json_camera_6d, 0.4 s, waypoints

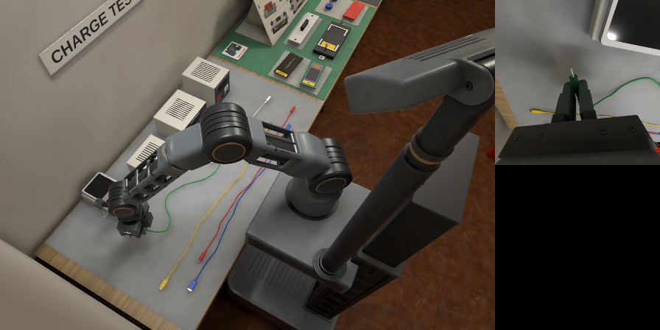R -314 182 1030, -4 52 85, 13 -84 53, 9. Base. Camera 1050, 4 -52 -85
{"arm": {"position": [-0.314, 0.182, 1.030], "rotation": [-0.990, -0.137, 0.032, 0.133, -0.841, 0.525], "gripper": 0.009}, "base": [0.000, 0.000, 0.000]}

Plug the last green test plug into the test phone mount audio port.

{"arm": {"position": [-0.314, 0.160, 1.053], "rotation": [-0.885, -0.416, 0.208, 0.463, -0.744, 0.483], "gripper": 0.000}, "base": [0.000, 0.000, 0.000]}
